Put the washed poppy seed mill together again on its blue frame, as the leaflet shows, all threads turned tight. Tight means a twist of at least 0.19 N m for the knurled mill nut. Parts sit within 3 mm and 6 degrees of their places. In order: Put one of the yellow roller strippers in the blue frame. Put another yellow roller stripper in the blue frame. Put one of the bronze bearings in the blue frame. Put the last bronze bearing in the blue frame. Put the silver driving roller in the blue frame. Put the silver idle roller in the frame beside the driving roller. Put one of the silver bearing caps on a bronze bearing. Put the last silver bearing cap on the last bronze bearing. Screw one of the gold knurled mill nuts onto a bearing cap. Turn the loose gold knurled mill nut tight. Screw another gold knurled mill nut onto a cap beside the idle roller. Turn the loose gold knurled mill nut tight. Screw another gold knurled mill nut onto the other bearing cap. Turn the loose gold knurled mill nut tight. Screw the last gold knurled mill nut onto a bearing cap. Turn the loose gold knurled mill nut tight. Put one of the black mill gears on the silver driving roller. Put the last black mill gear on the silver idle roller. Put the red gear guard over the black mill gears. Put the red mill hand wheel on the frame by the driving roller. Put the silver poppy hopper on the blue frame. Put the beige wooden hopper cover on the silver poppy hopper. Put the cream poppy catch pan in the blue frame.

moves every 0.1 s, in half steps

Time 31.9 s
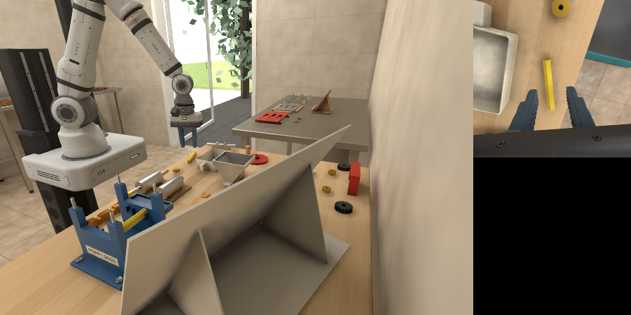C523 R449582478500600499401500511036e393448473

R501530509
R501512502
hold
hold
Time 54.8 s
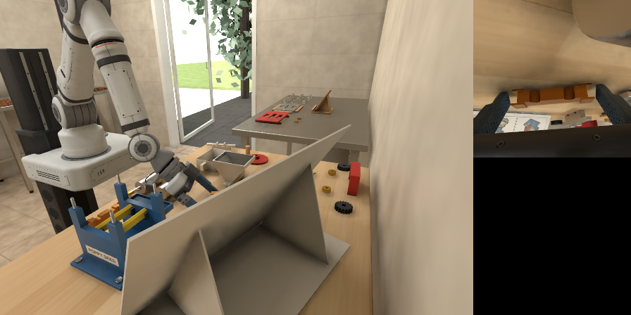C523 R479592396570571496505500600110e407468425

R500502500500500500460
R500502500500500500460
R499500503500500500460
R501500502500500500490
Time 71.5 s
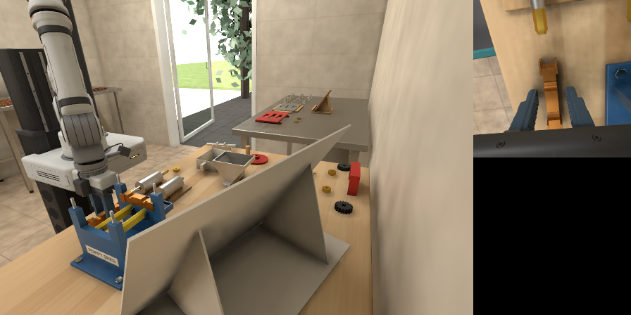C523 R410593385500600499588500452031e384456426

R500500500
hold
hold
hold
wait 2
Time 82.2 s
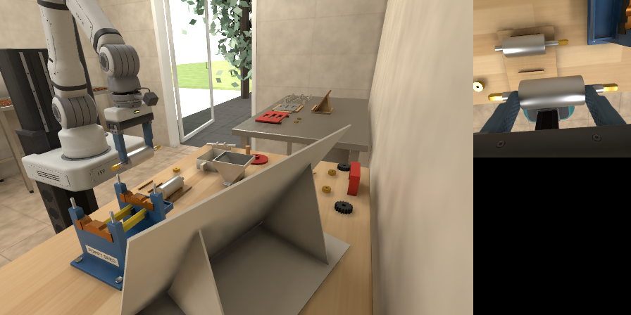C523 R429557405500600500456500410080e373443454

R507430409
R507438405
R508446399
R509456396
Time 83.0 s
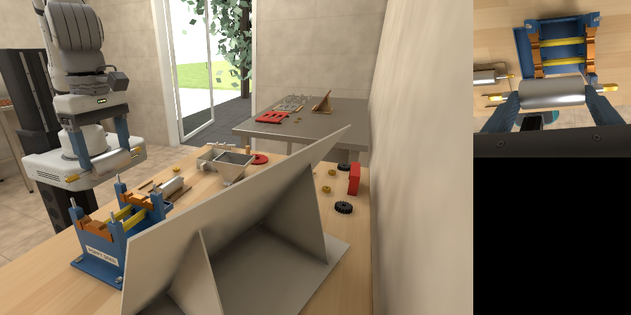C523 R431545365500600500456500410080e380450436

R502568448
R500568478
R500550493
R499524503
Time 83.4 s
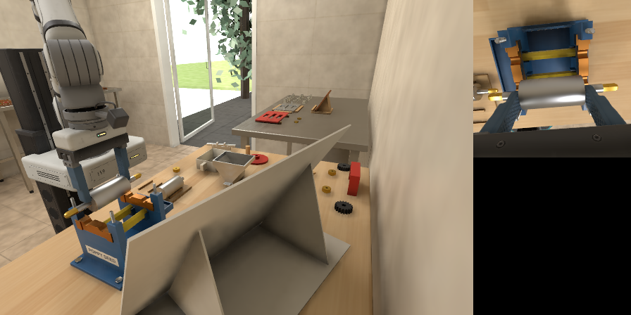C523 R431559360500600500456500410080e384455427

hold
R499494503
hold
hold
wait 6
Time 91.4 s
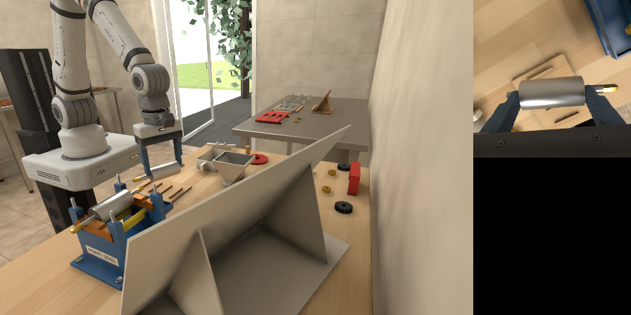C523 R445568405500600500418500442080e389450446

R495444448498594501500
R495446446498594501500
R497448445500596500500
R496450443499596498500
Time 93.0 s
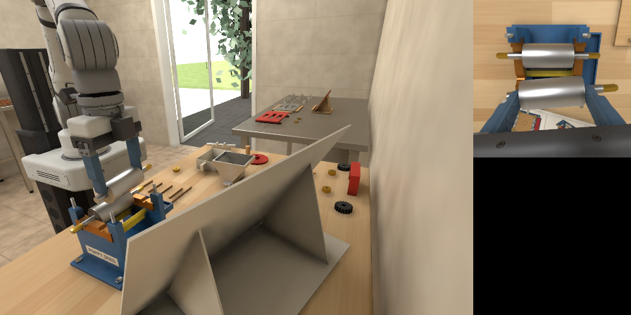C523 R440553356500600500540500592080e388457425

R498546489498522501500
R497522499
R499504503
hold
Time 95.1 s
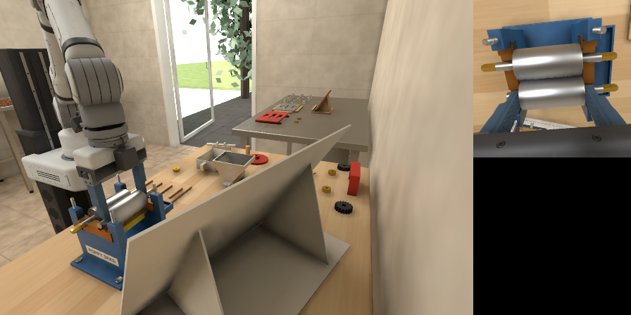C523 R440565356501600500544500590080e391461421

R498510501
R498504501
hold
hold
R498502501500500500510
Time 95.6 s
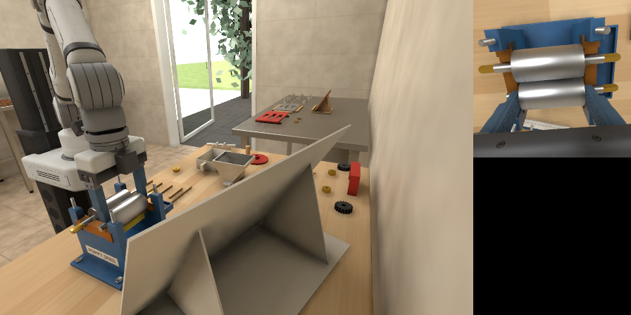C523 R440566356501600499544500590080e392461421

hold
hold
hold
hold
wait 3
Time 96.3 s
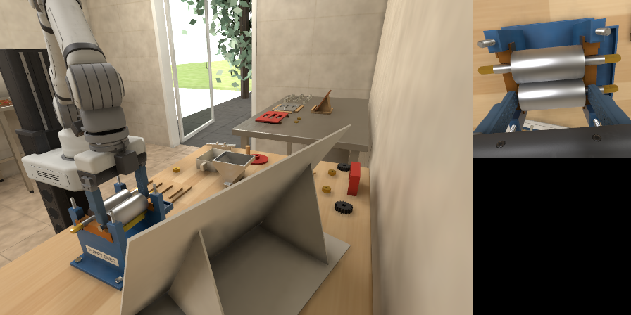C523 R440567356501600499544500590090e392461421

R502502499
hold
hold
hold
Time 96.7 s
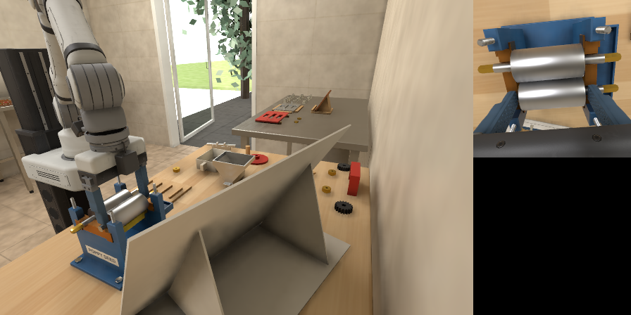C523 R440567356501600499544500590090e392462420

hold
R498484501
R499464503
R505442518500494500500
R510436541500486500500
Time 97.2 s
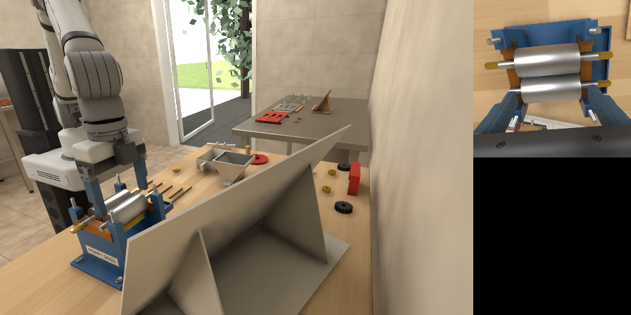C523 R440560357501600499543500590090e390459423

R515446571500468500500
R521464594500450500460
R525480608501434502460
R527490611501426502460
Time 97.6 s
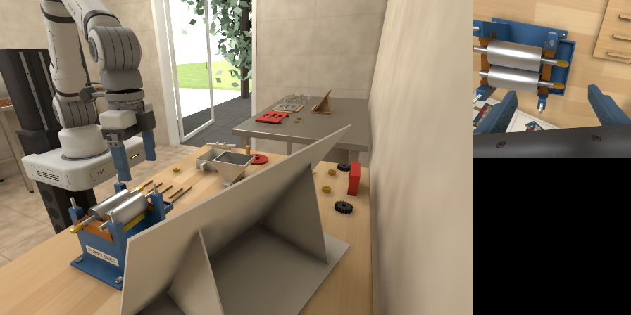C523 R445552374501600499512501599090e387453435

R527496611500424500500
R526500609502422499460
R525504611503422501466
R526506609501422502500
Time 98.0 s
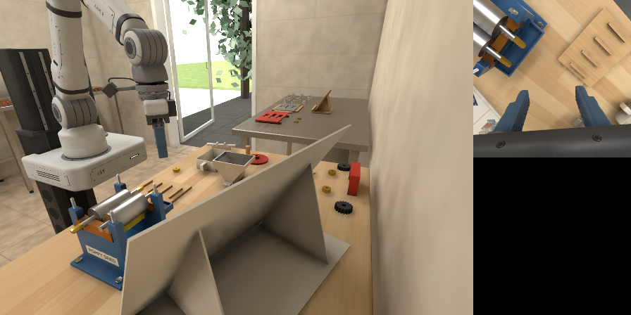C523 R450552397500600499459501591054e386449446

R527508611500424500500
R526510612502424499500
R525512611502424499500
R526514609502422499500
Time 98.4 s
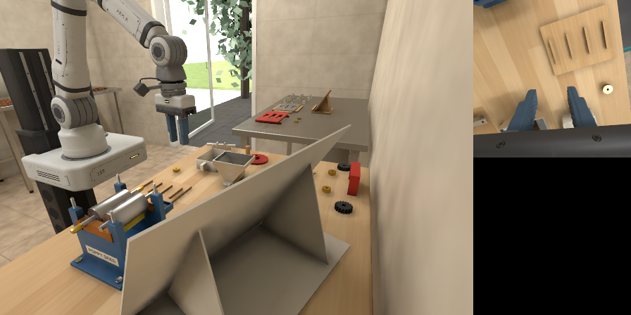C523 R456554419501600499418501557038e386447454

R526514609501422502500
R526516609501422502500
R528518608500424500500
R526520609502424499500
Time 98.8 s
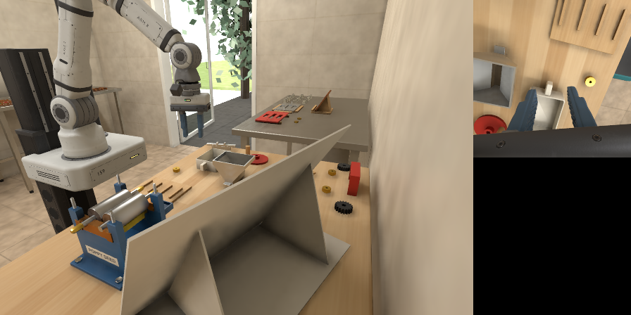C523 R462558441500600499400500505038e388447461

R525520608503424501500
R525522608503422501500
R527524607500422500500
R528526608500422500500
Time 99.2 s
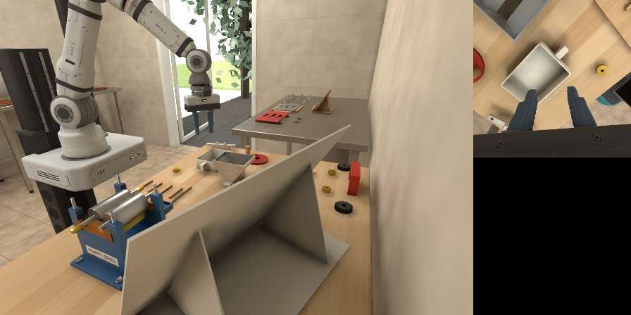C523 R468562463500600499412500453038e394449467

R527526607502424499500
R527528607503424501500
R524532606501426502500
R526536605501432502500
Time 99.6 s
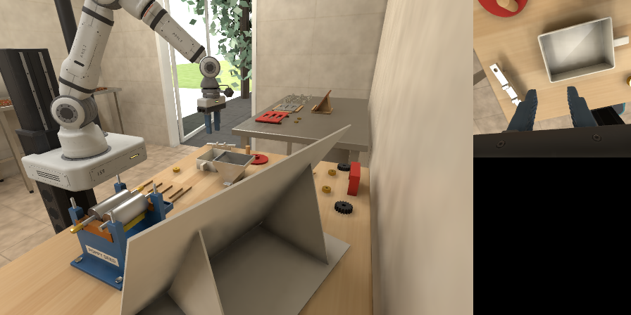C523 R474568484500600499449499414038e402453476

R524542599502448499500
R521546587502466499500
R515546559502482499500
R508542531
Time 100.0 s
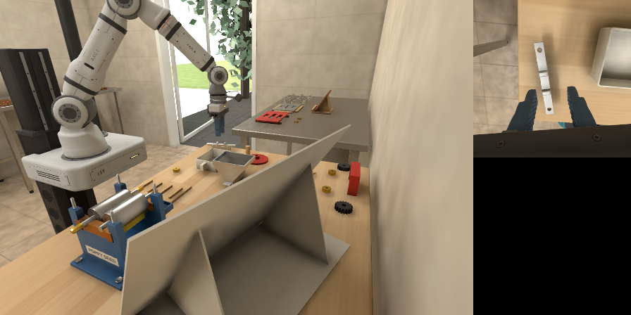C523 R479577502500600499475499403038e410459484

R502526511
R499510503
hold
hold
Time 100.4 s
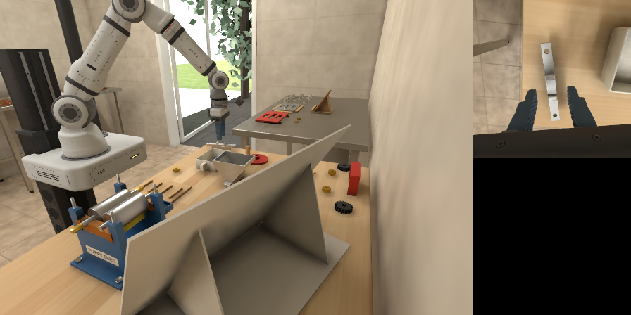C523 R479580503500600500475500403038e412460485

hold
R500510500500498500500
R501524502500496500500
R501538502500496500500
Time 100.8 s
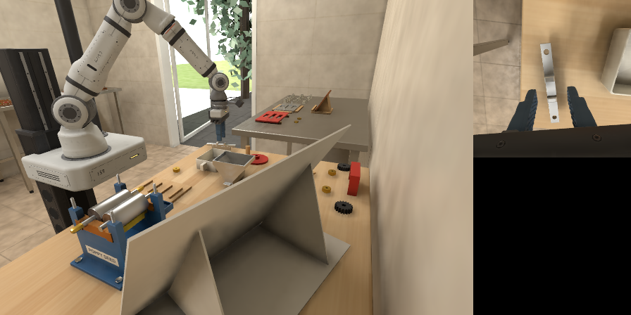C523 R479582503500600500476500403038e413461486

R499540503
R498534501
R499524498
R502512499
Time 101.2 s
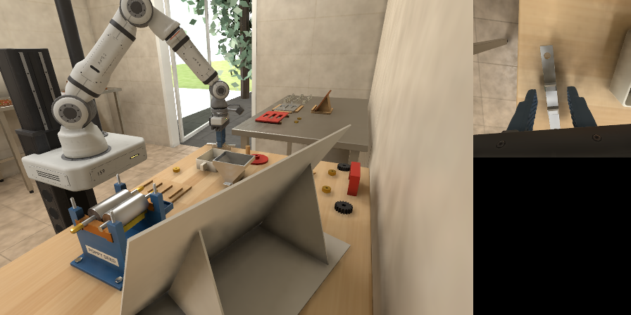C523 R479589503500600500477500403038e417464487

R500504500
hold
R498500501500500500462
hold
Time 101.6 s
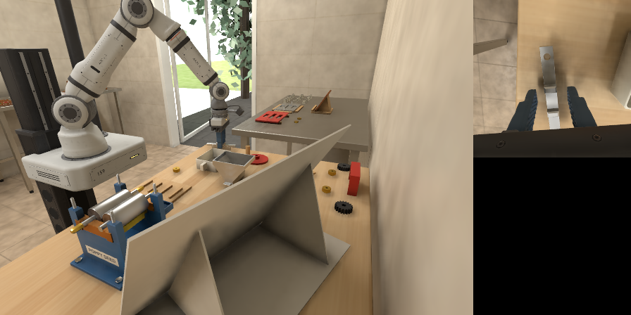C523 R479590503500600500477500403038e417465487

hold
hold
hold
hold
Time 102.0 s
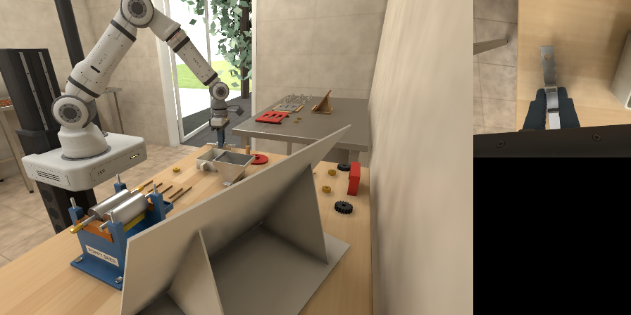C523 R479590504500600500477500403014e417465487

hold
hold
R501482497
R499464491
R492446469
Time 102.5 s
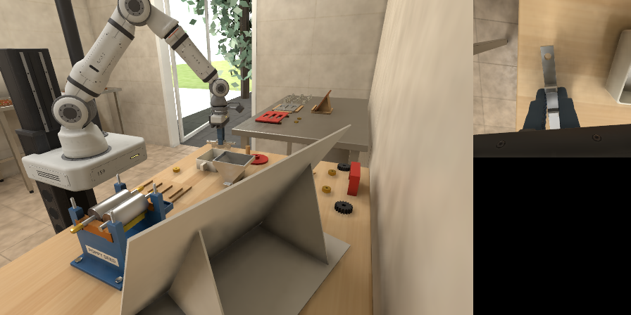C523 R479585502500600500477500403014e415463486

R484440443
R480442418500504500500
R476448406
R473454400498506501500
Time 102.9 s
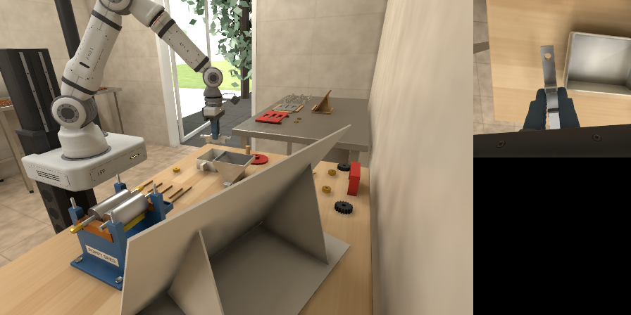C523 R474574486501600500475500403014e406456478

R475458399498506501500
R474460398498506501500
R473462396500506500500
R474464395500506500500
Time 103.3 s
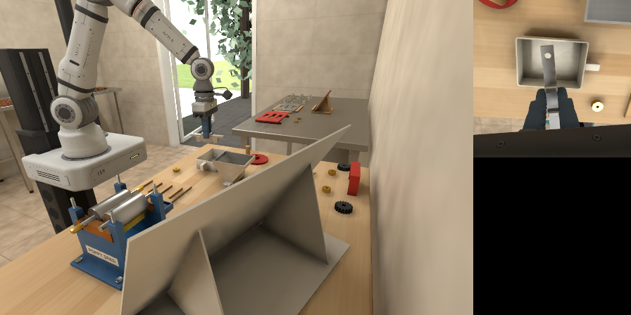C523 R468567465501600500471501404014e397450469

R473466393
R474468395498504501500
R474468395498506501500
R471468394498506501500
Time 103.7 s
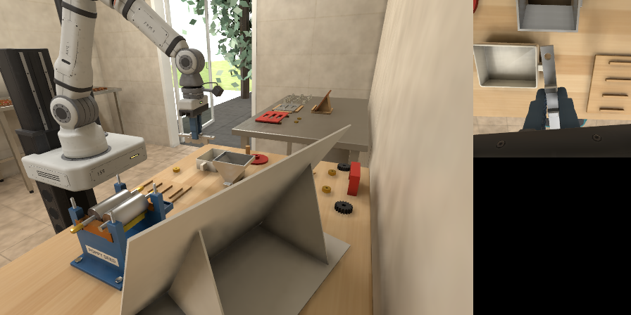C523 R462560444500600500467500406014e390448462

R473470393498506501500
R473472393500506500500
R475472392499506498500
R474474391497506499500
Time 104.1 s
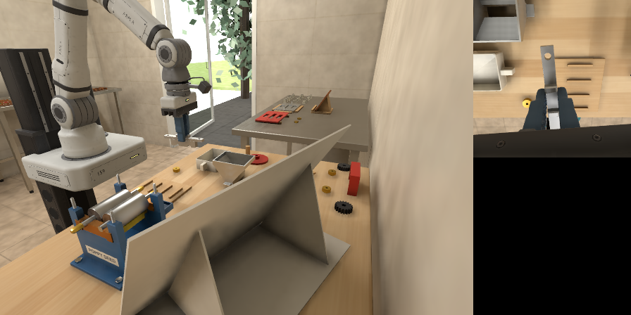C523 R456555423501600500463501407014e385447456

R472474392498506501500
R475476392
R474478391500504500500
R474482391498506501500
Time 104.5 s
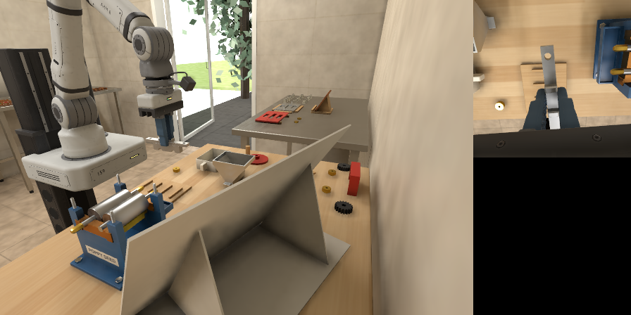C523 R450550401501600501460501408014e384447449

R472484392498506501500
R474486391497506499500
R472492392
R474508398500504500500
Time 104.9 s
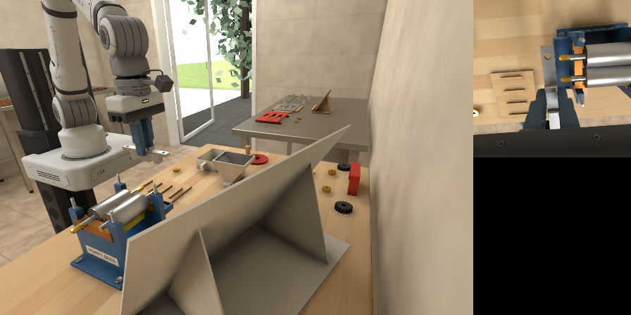C523 R444548379501600500457500410014e385450440

R478524412
R487538444
R494540480
R500526500
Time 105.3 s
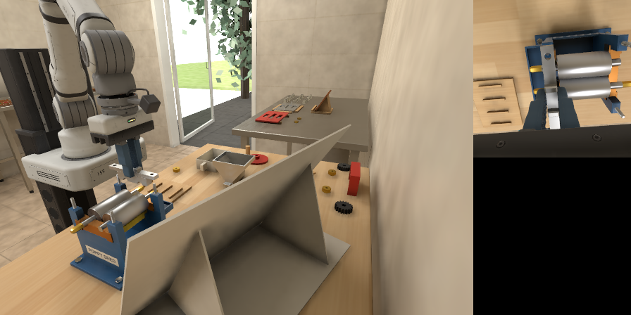C523 R441555369500600500456500410014e387454432

R499510503
hold
hold
hold
R500508500
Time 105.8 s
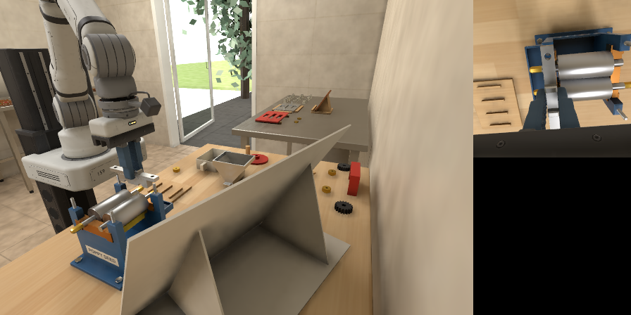C523 R441555370500600500456500410014e388454432

R500518500497500499500
R500522500
R501520502
R500518500
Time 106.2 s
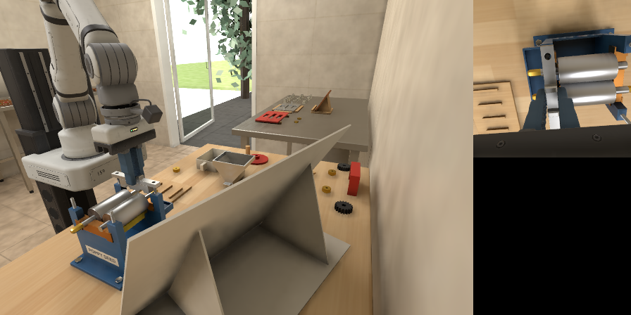C523 R441559370500600499456499410014e389455431

R500518500
R500518500
R500518500
R500512500
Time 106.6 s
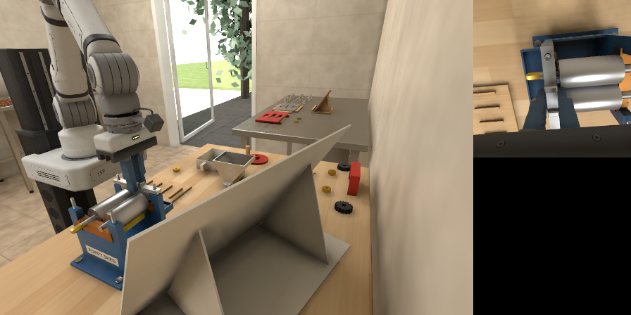C523 R441563370500600499456499410014e390456429

hold
hold
R500502500500500500512
hold
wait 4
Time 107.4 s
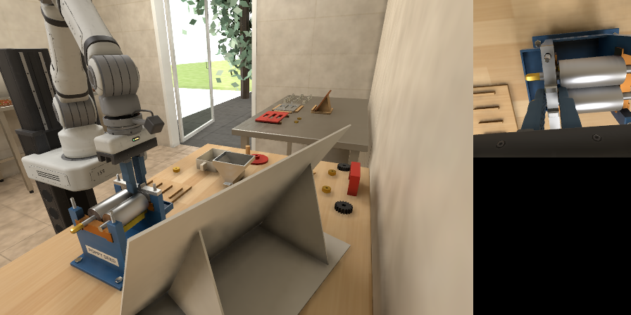C523 R441564370500600499456499410020e390456429

hold
hold
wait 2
R500482500
R503462501
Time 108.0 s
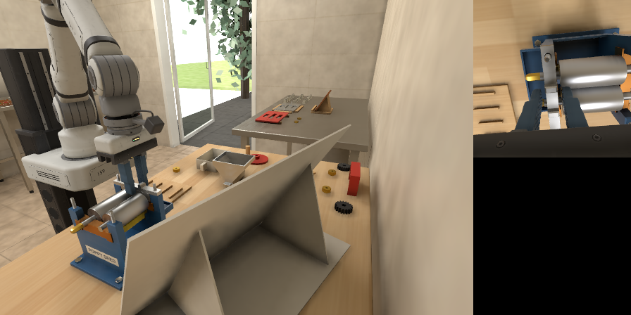C523 R441563370500600499456499410026e390456430

R517446508
R535448517500500500512
R567462530
R591482541
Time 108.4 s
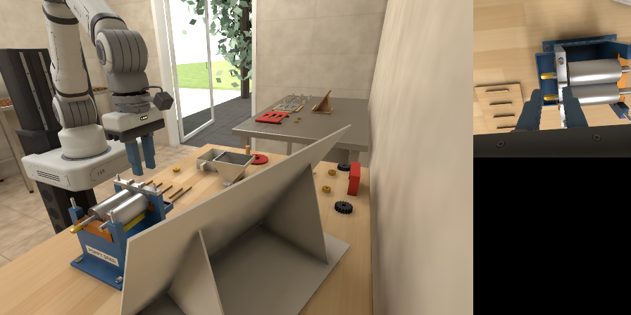C523 R448553372501600499456499410028e390454433

R604500546501502502500
R604510546
R602516546
R602518546
